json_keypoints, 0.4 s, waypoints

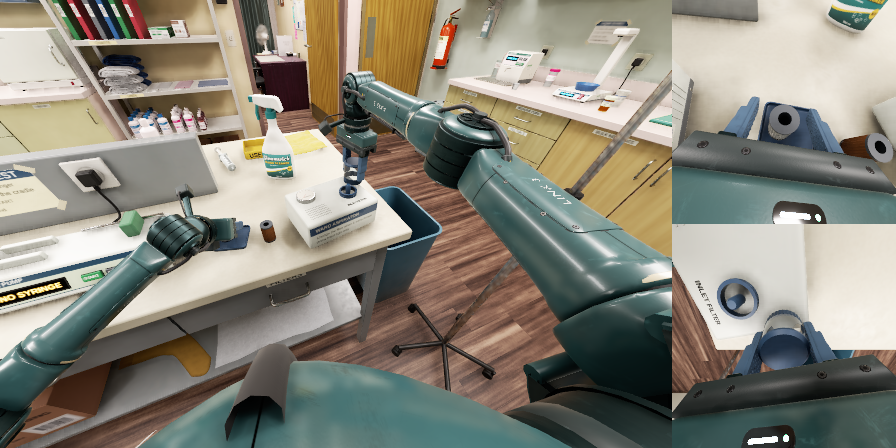R 651 -204 112, 0 1 -100, 93 36 0, 54. L 593 162 34, 78 -9 -61, -13 -99 -2, 66. Base. Camera 108 -19 436, 71 -18 -68, -24 -97 0
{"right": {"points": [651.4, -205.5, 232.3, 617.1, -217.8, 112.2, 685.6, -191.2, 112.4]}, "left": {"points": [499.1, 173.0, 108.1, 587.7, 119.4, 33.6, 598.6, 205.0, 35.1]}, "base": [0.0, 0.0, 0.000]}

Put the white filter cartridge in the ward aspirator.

{"right": {"points": [652.3, -207.3, 224.6, 620.4, -218.6, 104.5, 683.4, -193.5, 104.6]}, "left": {"points": [500.4, 173.3, 107.4, 589.7, 126.4, 32.9, 598.9, 198.8, 34.2]}}
